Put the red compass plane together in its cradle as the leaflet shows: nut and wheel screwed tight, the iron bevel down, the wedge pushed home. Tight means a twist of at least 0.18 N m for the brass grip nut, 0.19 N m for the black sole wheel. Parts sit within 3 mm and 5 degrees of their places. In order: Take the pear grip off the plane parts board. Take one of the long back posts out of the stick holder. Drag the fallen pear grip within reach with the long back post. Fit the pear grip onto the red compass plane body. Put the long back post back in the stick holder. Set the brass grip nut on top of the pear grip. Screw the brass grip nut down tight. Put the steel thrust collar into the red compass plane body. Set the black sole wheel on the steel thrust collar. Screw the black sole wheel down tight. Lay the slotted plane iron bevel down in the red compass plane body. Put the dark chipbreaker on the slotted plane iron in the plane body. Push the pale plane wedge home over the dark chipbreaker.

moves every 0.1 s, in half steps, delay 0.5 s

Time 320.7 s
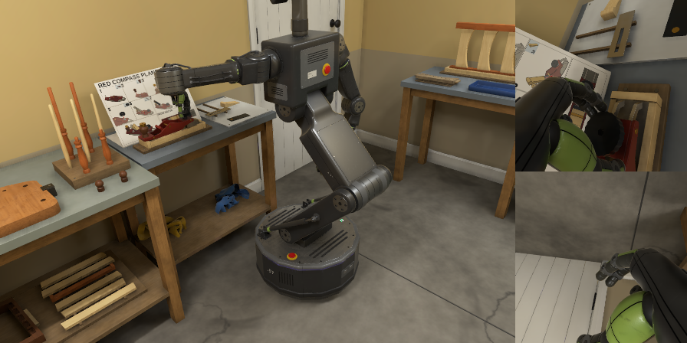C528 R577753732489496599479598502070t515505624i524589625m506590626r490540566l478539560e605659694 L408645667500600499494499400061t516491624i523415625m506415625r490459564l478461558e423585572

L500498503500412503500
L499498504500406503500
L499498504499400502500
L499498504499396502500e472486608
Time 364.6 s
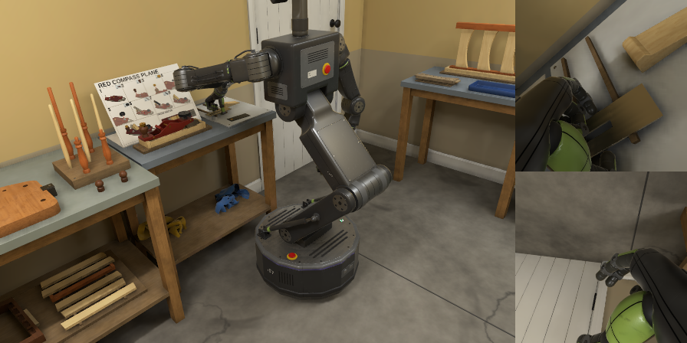C528 R577753732489496599479598501070t515505624i524589625m506590626r490540566l478539560e605659693 L439669721500600500568500426031t515485609i516421608m506456569r491460561l479460555e422601636

hold
Ll501500501
L500496500
hold
Ll500501500
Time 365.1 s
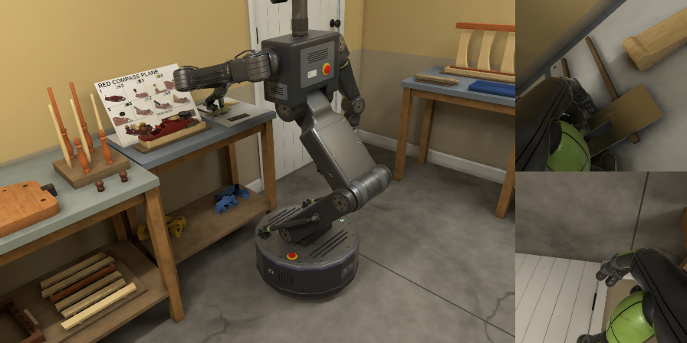C528 R577753732489496599479598501070t515505624i524589625m506590626r490540566l478539560e605659693 L439669721500600500568500426033t515486609i515421610m506456574r490460565l478460559e422601636

L500498497
hold
Lt500499499i500501498
L500498500t501495497i501505498
hold
Lt501496498
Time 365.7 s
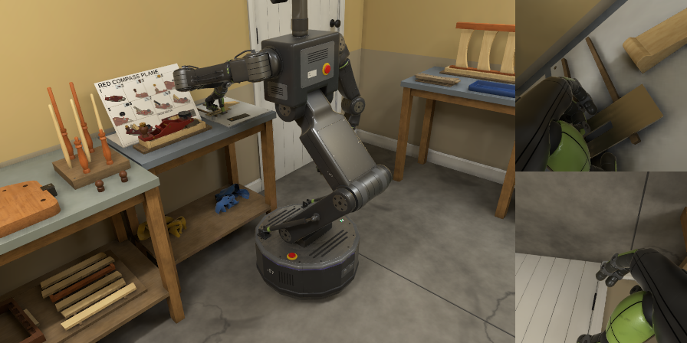C528 R577753732489496599479598501070t515505624i524589625m506590626r490540566l478539560e605659693 L439669721500600500568500426033t515486609i515421610m506456574r490460566l479461559e422601636

Lt500495500i500501500
Lt499500500
Lt500495499i501507498m500500499r500500499l500500499
Lt501490497i502513495m500500497r500500497l501500497
Lt502486496i503515494
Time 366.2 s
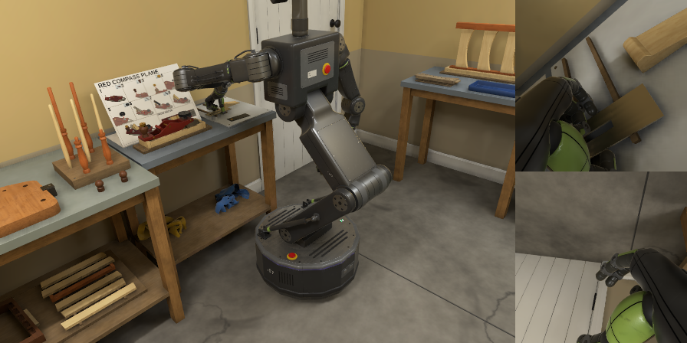C528 R577753732489496599479598501070t515505624i524589625m506590626r490540566l478539560e605659693 L439669721500600500568500426027t516482607i516424608m506456574r490460566l479461559e422601636

Li502512496m500500497r500500497
Lt501489498i501510498m500500497r500500497l501499497
Lt501493499i501507499m500500497
Lt500496499i500504499m500500497r500499497l500499498
Lt501497499i501503499r500499499
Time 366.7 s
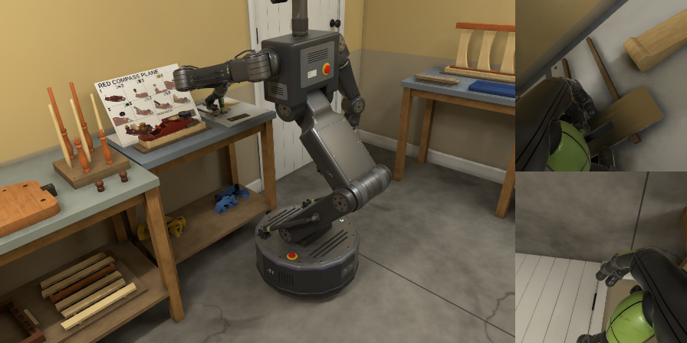C528 R577753732489496599479598501070t515505624i524589625m506590626r490540566l478539560e605659693 L439669721500600500568500426023t516480606i517427607m506456573r490460565l479461558e422601636

L500500500i500503499m500500501r500499501l500500501
L498494499
L500488500
L500480500m500500501l500500501
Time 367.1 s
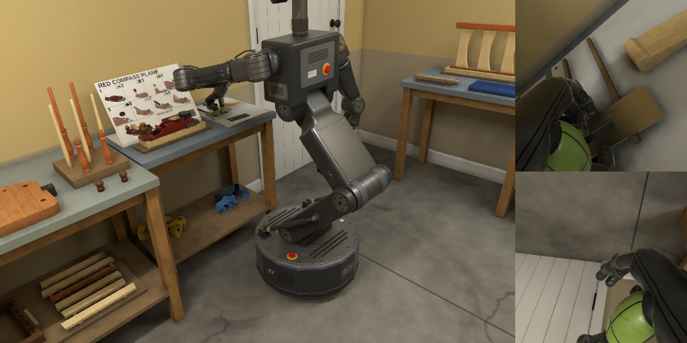C528 R577753732489496599479598501070t515505624i524589625m506590626r490540566l478539560e605659693 L439668721500600501568500426023t516479606i517427607m506456569r490460561l479460555e422601636

L501474498
L500468497t500495499i501505499
L500468500t500494499i501506499
L500474500i501507499m500500499
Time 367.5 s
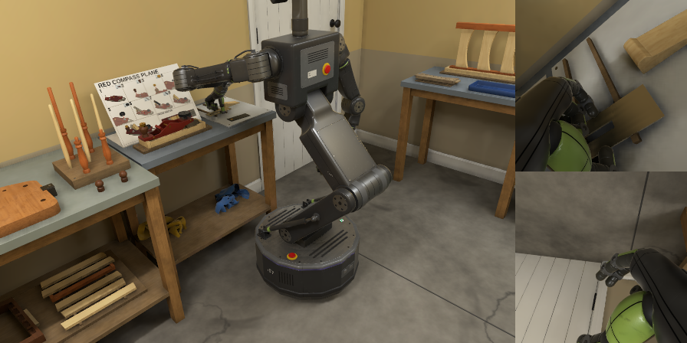C528 R577753732489496599479598501070t515505624i524589625m506590626r490540566l478539560e605659693 L439668721500600500568500426023t517480606i516427607m506456569r490459561l479460555e422601636

L500486500t501493498r499500499l500500499
L498494499t501491498i501508498m500500498
hold
Lt501490497i501510497r500500499
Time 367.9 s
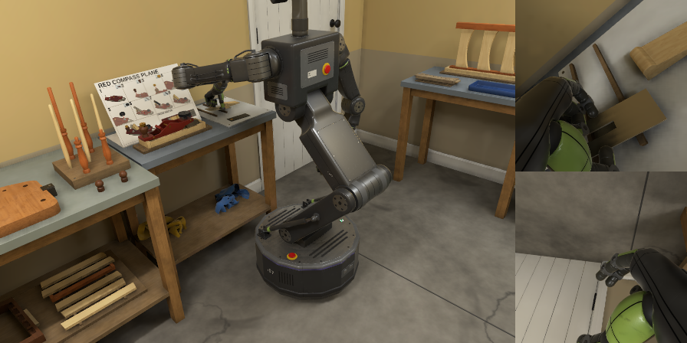C528 R577753732489496599479598501070t515505624i524589625m506590626r490540566l478539560e605659693 L439663721500600501568500426023t517480607i517427607m506456570r490459561l479460556e421599636

hold
L500502500t501488496i502511496m500500499r500499498l501499499
L501508498
L501518498t501487496i502512496m500499498l500499498
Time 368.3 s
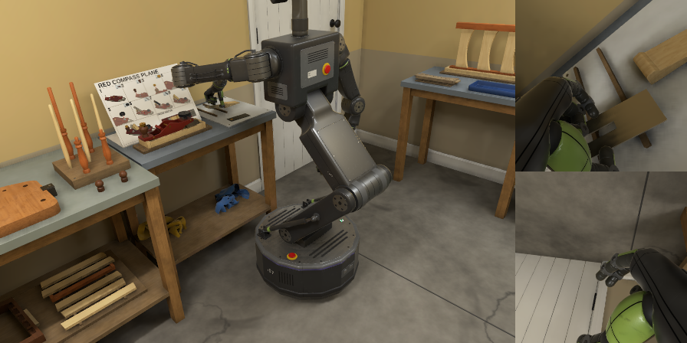C528 R577753732489496599479598501070t515505624i524589625m506590626r490540566l478539560e605659693 L439660721500600500568500427023t517480607i517427608m506456568r490459561l478460555e421597636

L500526500
L498526499t501486495i502514495m500499498r500500499e504510505
L500520497e502504504
L501512498
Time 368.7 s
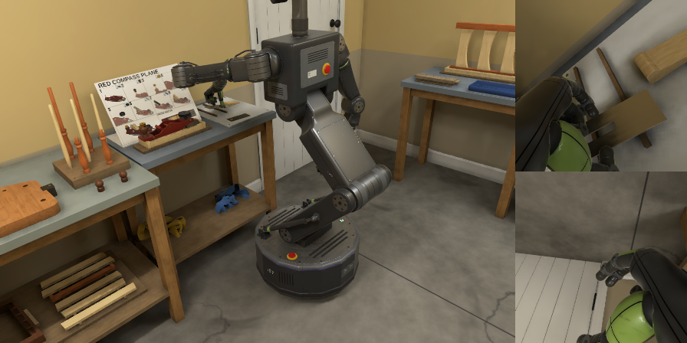C528 R577753732489496599479598501070t515505624i524589625m506590626r490540566l478539560e605659693 L439661721500600500568500426023t517480607i517427608m506456567r490458559l479460554e421597636

L501510498
Lt501488496i502511496r500499499
Lt501491497i501508497
Lt500495498i500505498m500501502r500500501l501500501
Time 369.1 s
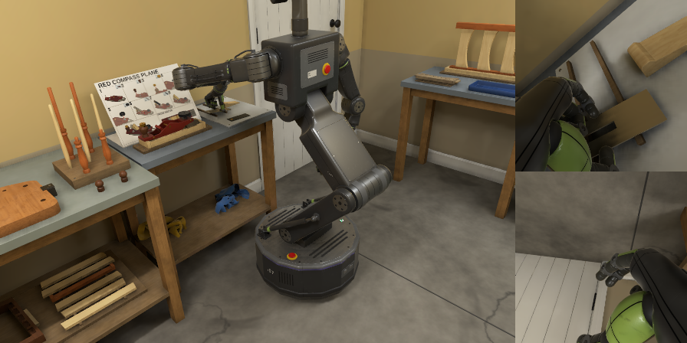C528 R577753732489496599479598501070t515505624i524589625m506590626r490540566l478539560e605659693 L439666721500600500568500427023t517480607i517427608m506455565r490458558l478459553e422600636

L500500500m500501503r500501503l501501502
Lm500501504r500500502
L500500500t500498500i500502500m500500501
Lt500501500i501500500m500499497r500500498l500500499
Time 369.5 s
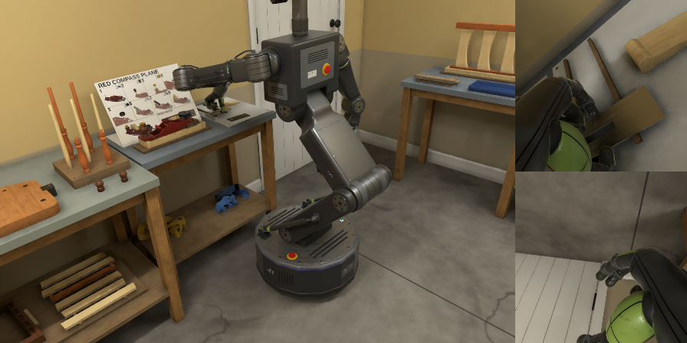C528 R577753732489496599479598501070t515505624i524589625m506590626r490540566l478539560e605659693 L439668721500600501568500426023t517479607i517427608m506455565r490458558l478459552e422601636

Lt499503500i500498500m500499497r500500498
Lt499504500i500496500
Lt499506502i498493502m500501502r500500501l500500501
Li499493502m500501505r500501504l500501502
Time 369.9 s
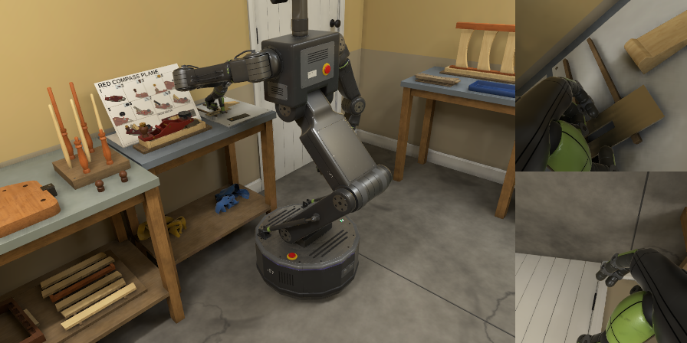C528 R577753732489496599479598501070t515505624i524589625m506590626r490540566l478539560e605659693 L439668721500600500568500426023t517480606i516427608m506456568r490458560l479460554e422601636

Li499497502m500501507r500501505l501502503
Lm500500506r500500504l501502503
Li500501500m500500504r500500502
Lr500500502l500500502
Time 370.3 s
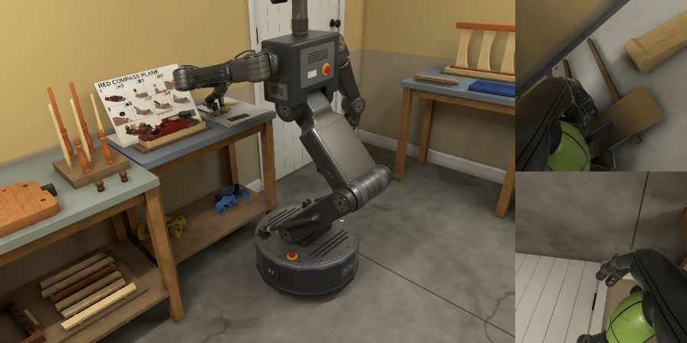C528 R577753732489496599479598501070t515505624i524589625m506590626r490540566l478539560e605659693 L439668721500600500568500426028t516483607i517424608m506455565r490458558l478460553e422601636

Lm500500501
Lm500500501r500500502
Lr500501501l500500501
L500488497r500501501
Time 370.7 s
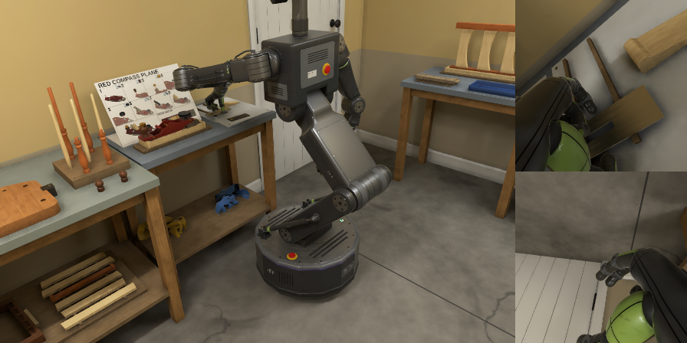C528 R577753732489496599479598501070t515505624i524589625m506590626r490540566l478539560e605659693 L439668721500600500568500426033t515487608i515420610m506456572r490459563l479462557e422601636

L500472497l500499501
L500464500499500502500
L502470501
hold
L501506498
L498512499
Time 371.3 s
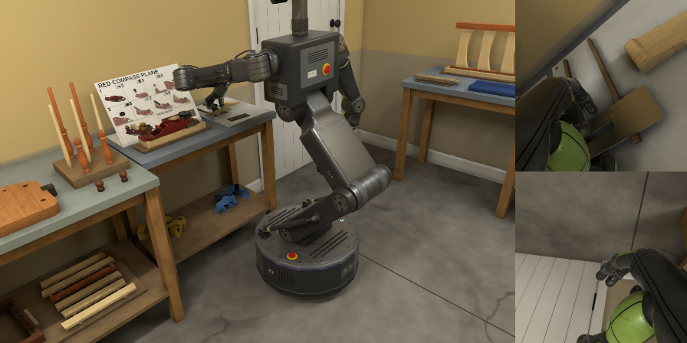C528 R577753732489496599479598501070t515505624i524589625m506590626r490540566l478539560e605659693 L439667721500600500568500426033t515487609i515420610m506457574r490460566l479462559e422601636

hold
hold
hold
L501502498
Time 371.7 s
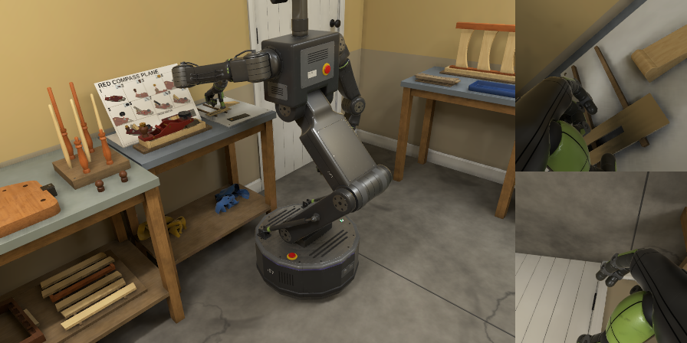C528 R577753732489496599479598501070t515505624i524589625m506590626r490540566l478539560e605659693 L439662721499600500568500426033t515487609i515420610m506456574r490460566l478461559e421598636

L501506498
L500508500
L500508500
L500510500
L500510500
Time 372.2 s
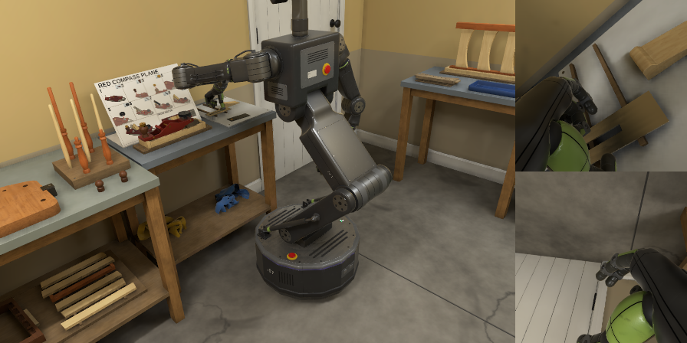C528 R577753732489496599479598501070t515505624i524589625m506590626r490540566l478539560e605659693 L439664721499600500568500426033t515487609i515420610m506456574r490460566l478461559e422599636

L500510500
L498508499
L498508499
L498510499
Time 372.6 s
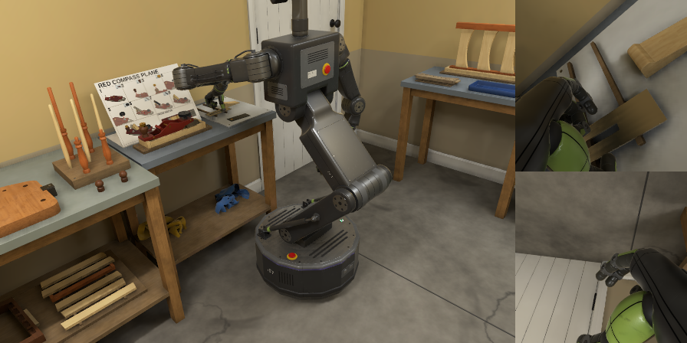C528 R577753732489496599479598501070t515505624i524589625m506590626r490540566l478539560e605659693 L439665721499600500568500426033t515487609i515420610m506456574r490460566l478461559e422600636

L501510498
L501508498
L500498500
hold
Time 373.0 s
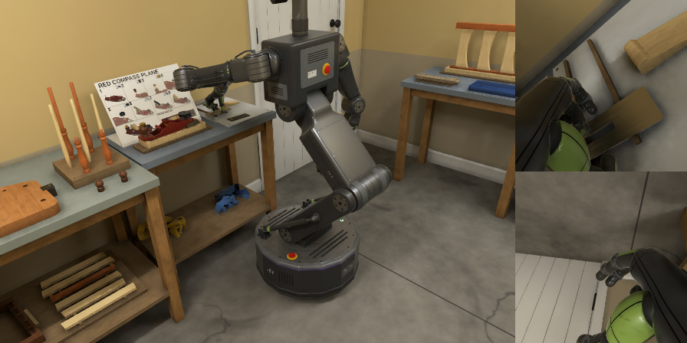C528 R577753732489496599479598501070t515505624i524589625m506590626r490540566l478539560e605659693 L439668721499600500568500426033t515487609i515420610m506456574r490460566l478461559e422601637

hold
hold
hold
hold
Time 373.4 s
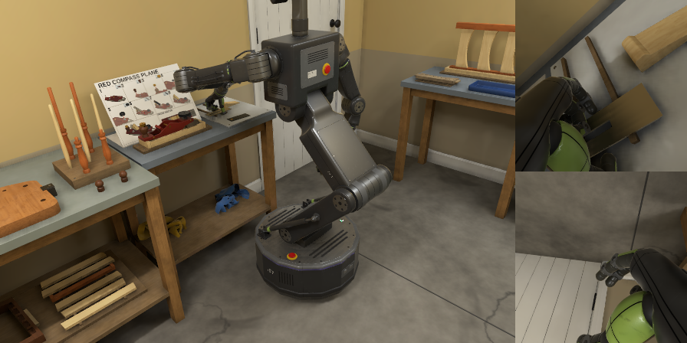C528 R577753732489496599479598501070t515505624i524589625m506590626r490540566l478539560e605659693 L439670721499600500568501426033t515487609i515420609m506456574r490460566l478461559e422602637

L501496498
L501494498
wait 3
Lt501494498i501505498
hold
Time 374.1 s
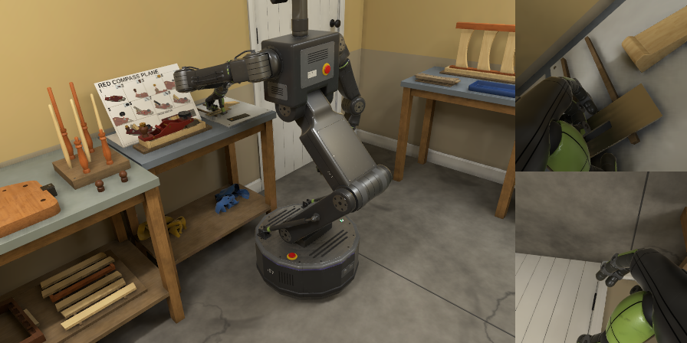C528 R577753732489496599479598501070t515505624i524589625m506590626r490540566l478539560e605659693 L439669721499600500568500426033t515487609i515420610m506456574r490460566l478461559e422602637

hold
Lt501495499i501505499
Lt500499500i500501500
Lt500496499i501506498m500500499r500500499l501500499
Lt500490498i501511496m500500497r500500497l501500497
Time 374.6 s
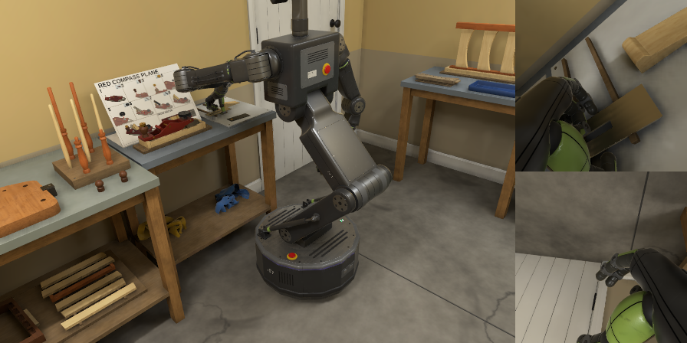C528 R577753732489496599479598501070t515505624i524589625m506590626r490540566l478539560e605659693 L439669721499600500568500426029t516484608i516422609m506456574r490460566l478461559e422602637

Lt501485496i502515494
Lm500500497r500500497
Lt502487496i502512496m500500497r500500497l500500498
Lt501491498i501509498m500500497l500500498
Lt501494499i501506499m500500497r500500497l500500498
Lt501497500i501503500m500500497r500499499l500499499
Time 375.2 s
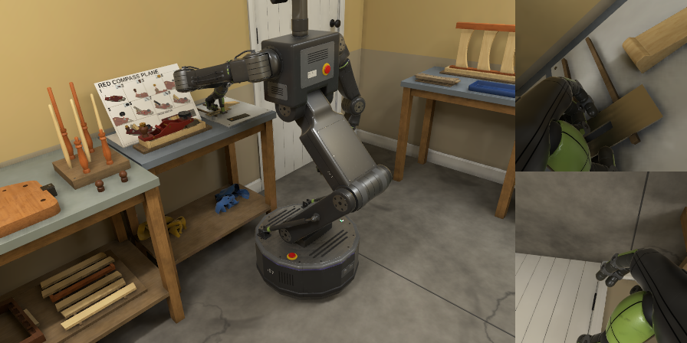C528 R577753732489496599479598501070t515505624i524589625m506590626r490540566l478539560e605659693 L439669722499600500568500426023t516480606i517427607m506456572r490460563l479461557e422602637

L498500499t501497499m500500499l500499500
L498496499i500503499m500500501r500499501l500500501
L500490500m500500502
L500480500m500500502r499500501l500500501
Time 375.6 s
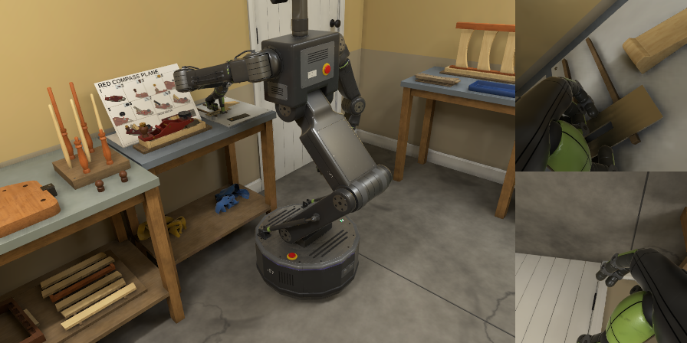C528 R577753732489496599479598501070t515505624i524589625m506590626r490540566l478539560e605659693 L439669722500600500568500426022t516479606i517427607m506456569r490460561l479461555e422602637

L500472500
L500468497m500500501r500500501
L500470497
L500474500
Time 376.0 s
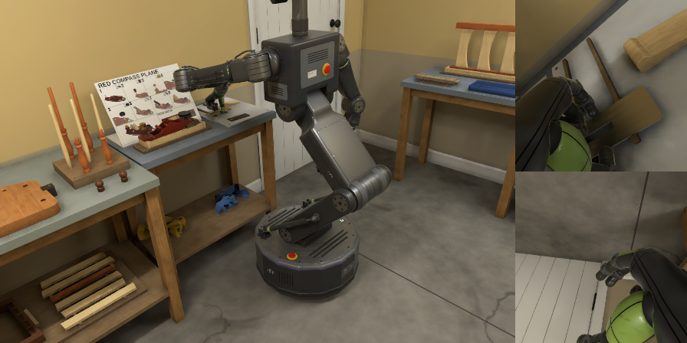C528 R577753732489496599479598501070t515505624i524589625m506590626r490540566l478539560e605659693 L439668721499600500568500426023t517479606i517427607m506456568r490459561l478460555e422602637

L500482500
hold
hold
hold
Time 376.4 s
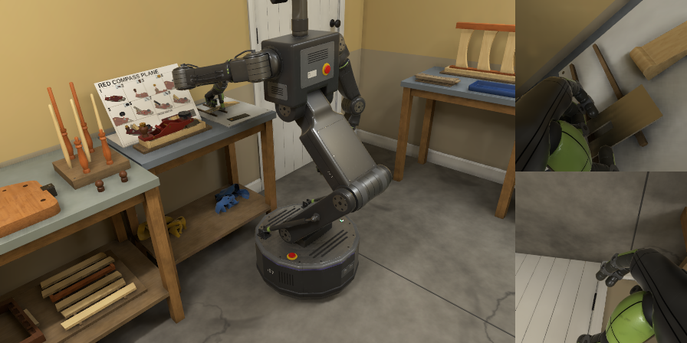C528 R577753732489496599479598501070t515505624i524589625m506590626r490540566l478539560e605659693 L439662721499600500568500426023t517479606i516427607m506456570r490459562l478460556e421599636

L500492500
L500482500
L500466497
L496456492e495472494
L485444480495500504500e493460490
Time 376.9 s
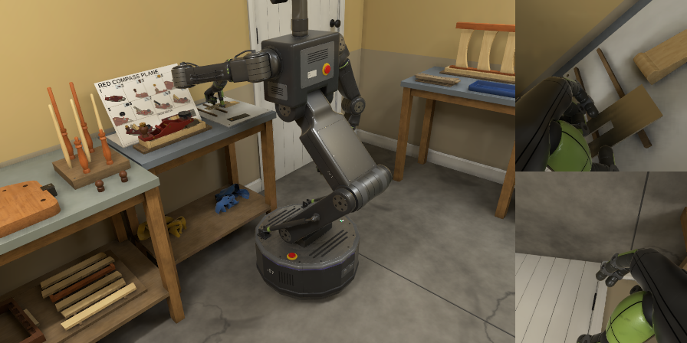C528 R577753732489496599479598501070t515505624i524589625m506590626r490540566l478539560e605659693 L439660721499600500568500426023t517479606i516427607m506456570r490459562l478460556e421598636

L474438464490498510500e490456480
L461434445487498515500e487454466
L448434428483496517500e487454454
L440444418480496520500e486460444
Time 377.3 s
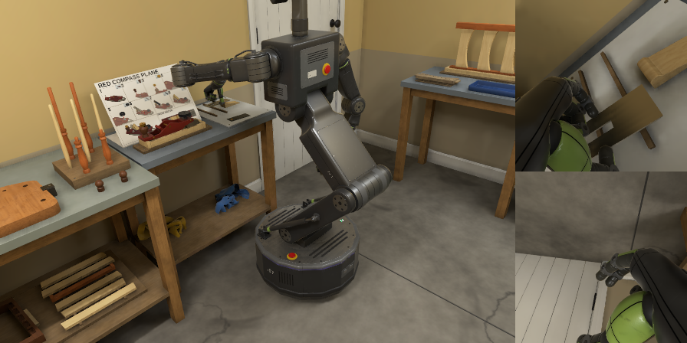C528 R577753732489496599479598501070t515505624i524589625m506590626r490540566l478539560e605659693 L439655721499600500568500426023t517479606i516427607m506456570r490459562l478460556e421596636

L438460414482496522500e490466441
L436474410482496522500
L435484409480496520500
L433490408480496520500
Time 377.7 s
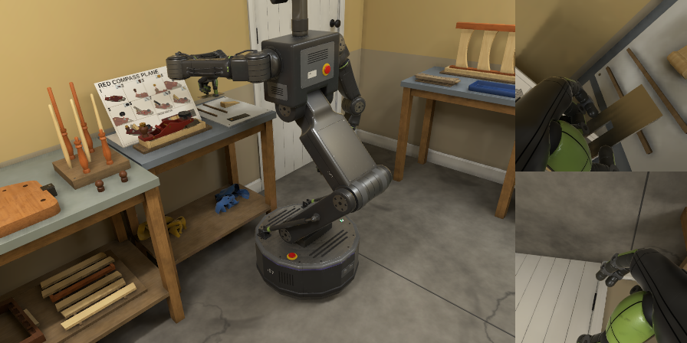C528 R577753732489496599479598501070t515505624i524589625m506590626r490540566l478539560e605659693 L430640709489599490569501428023t517479606i516427607m506456570r490459562l478460556e418585628

L433494408482496522500
L433494408482496522500e503496426
L432494410482496522500e508496427
L432494410482496522500e511504427
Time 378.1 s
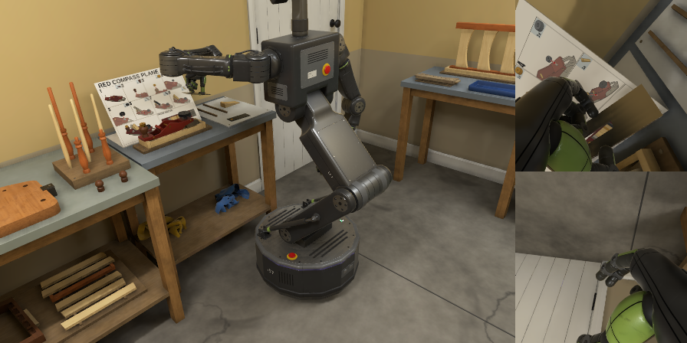C528 R577753732489496599479598501070t515505624i524589625m506590626r490540566l478539560e605659694 L418634692476595479571502429023t517479606i516427607m506456570r490459562l478460556e416580617

L433496408482496522500e515510424
L433496408484496523500e519512422
L435500412485498521500e523516430
L444502423487498518500
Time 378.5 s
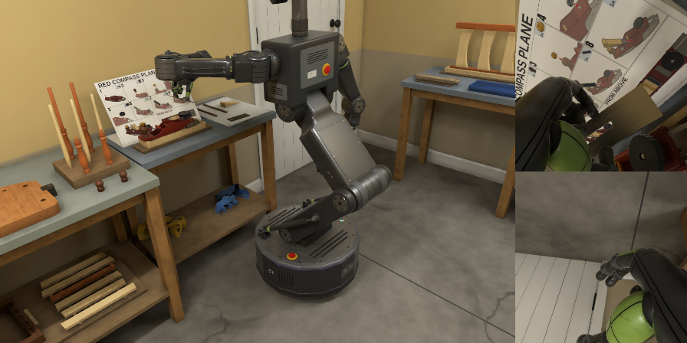C528 R577753732489496599479598502070t515505624i524589625m506590626r490540566l478539560e605659694 L402633671462586466572504431023t517479606i516427607m506456570r490459562l478460556e416580600

L455508439491498513500
L467514457494498508500
L477518471
L486514482
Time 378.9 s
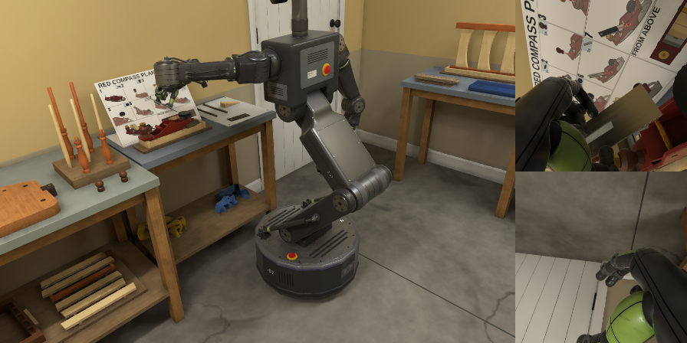C528 R577753732489496599479598502070t515505624i524589625m506590626r490540566l478539560e605659693 L387632650450574454573508433023t517479606i516427607m506456570r490459562l478460556e419581584

L494510491
L498504496
hold
hold
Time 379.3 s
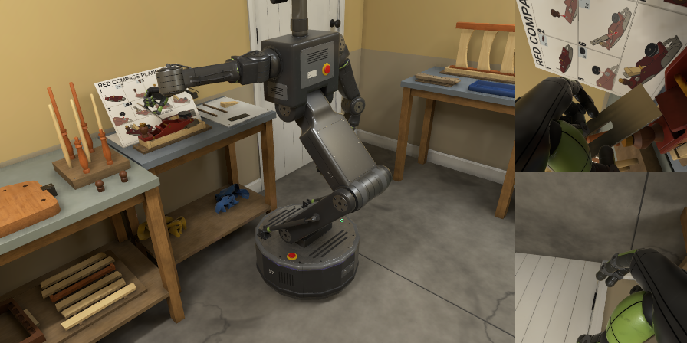C528 R577753732489496599479598502070t515505624i524589625m506590626r490540566l478539560e605659693 L377635637445566449574510433023t517479606i516427607m506456570r490459562l478460556e424585571

hold
hold
hold
L503496507
